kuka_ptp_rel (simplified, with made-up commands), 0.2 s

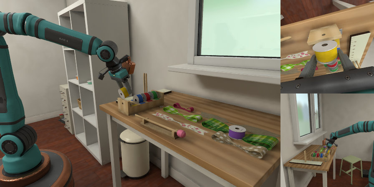R joints 39 -6 116 18 52 -48, 555 -323 121, 40 0 -92, 0 100 0, 57. Base. Camera 46 -1119 354, 58 77 -26, 79 -61 -4

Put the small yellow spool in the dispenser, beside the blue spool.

PTP_REL {A1 -2.26, A2 2.86, A3 -2.31, A4 -5.10, A5 2.57, A6 4.99}
GRIP(54.9)
